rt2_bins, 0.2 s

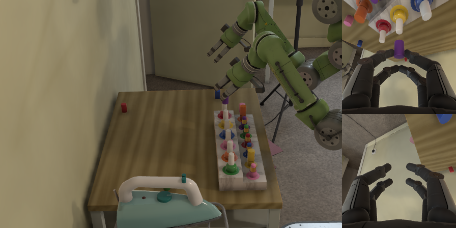R 458 -446 139, 56 -27 -78, 43 90 0, 29, tips 18 -22 147, 18 23 147, -18 22 146, -18 -22 146. L 451 -61 179, 51 -38 -77, 60 80 1, 15, tips 18 16 146, 18 -16 146, -18 -6 143, -18 6 143. Base. Camera 530 1343 946, 6 -85 -52, -100 -4 -5

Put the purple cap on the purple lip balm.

0 119 99 129 129 128 128 196 128 128 128 128 128 128 128 128 128 128 128 128 99 121 114 129 127 118 254 128 128 128 128 128 128 128 128 128 128 128 128 128 128 128
